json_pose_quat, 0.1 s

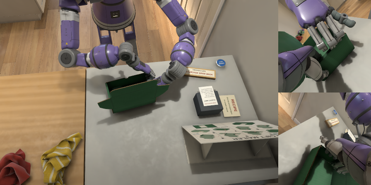R 404 73 77, 24 -19 -95, 7 98 -18, 0, tips 65 96 79, 23 79 104, 4 81 109, -13 79 106. L 486 127 37, 17 -2 -99, 9 100 -1, 4, tips 15 -40 122, 21 -60 124, 4 -58 124, -13 -56 121. Base. Camera 963 -50 1030, -45 9 -89, 21 98 -1
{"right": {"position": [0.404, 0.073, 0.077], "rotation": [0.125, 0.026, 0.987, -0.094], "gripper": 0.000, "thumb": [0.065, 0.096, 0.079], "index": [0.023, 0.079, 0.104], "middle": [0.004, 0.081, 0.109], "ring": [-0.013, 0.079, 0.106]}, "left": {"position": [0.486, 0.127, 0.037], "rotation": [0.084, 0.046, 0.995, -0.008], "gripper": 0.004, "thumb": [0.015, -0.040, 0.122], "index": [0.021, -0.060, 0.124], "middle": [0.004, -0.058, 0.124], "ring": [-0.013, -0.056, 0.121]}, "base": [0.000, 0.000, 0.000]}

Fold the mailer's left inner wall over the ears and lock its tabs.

{"right": {"position": [0.405, 0.066, 0.058], "rotation": [0.115, 0.026, 0.985, -0.124], "thumb": [0.064, 0.097, 0.079], "index": [0.022, 0.082, 0.106], "middle": [0.006, 0.092, 0.116]}, "left": {"position": [0.489, 0.127, 0.037], "rotation": [0.084, 0.045, 0.995, -0.009], "gripper": 0.000, "thumb": [0.014, -0.045, 0.121], "index": [0.021, -0.054, 0.122], "middle": [0.005, -0.052, 0.121], "ring": [-0.012, -0.056, 0.121]}}
